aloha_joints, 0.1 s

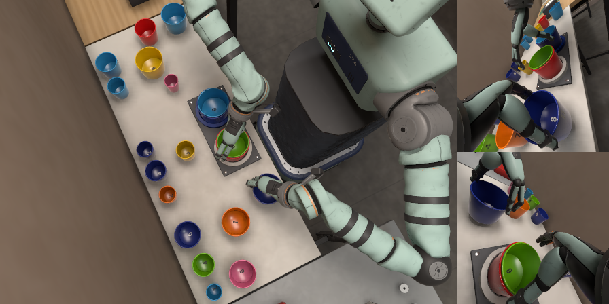R joints 108 38 -96 119 -148 71 -111, 437 39 96, 0 -2 -100, 85 52 -1, 81, tips 12 -20 97, 18 99 98, 4 100 99. L joints 37 75 -30 134 88 -70 35, 412 197 88, 0 0 -100, -67 74 0, 79, tips 13 11 103, 18 -82 106, 3 -79 105. Torso joints 199. Base. Camera 546 258 1050, -9 -20 -98, -90 44 -1
[0.647, 1.310, -0.524, 2.342, 1.533, -1.220, 0.607, 0.98, 0.013, 0.011, 0.103, 0.018, -0.082, 0.106, 0.003, -0.079, 0.105, 1.887, 0.669, -1.683, 2.077, -2.587, 1.233, -1.942, 1.00, 0.012, -0.020, 0.097, 0.018, 0.099, 0.098, 0.004, 0.100, 0.099, 0.199, 0.000, 0.000, 0.000]

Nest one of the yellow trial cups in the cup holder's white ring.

[0.832, 1.277, -0.574, 2.374, 1.596, -1.353, 0.806, 0.80, 0.013, 0.003, 0.105, 0.018, -0.080, 0.107, 0.003, -0.073, 0.105, 1.934, 0.716, -1.656, 2.100, -2.514, 1.238, -1.977, 1.00, 0.013, -0.021, 0.097, 0.018, 0.099, 0.098, 0.004, 0.101, 0.098, 0.199, 0.000, 0.000, 0.000]
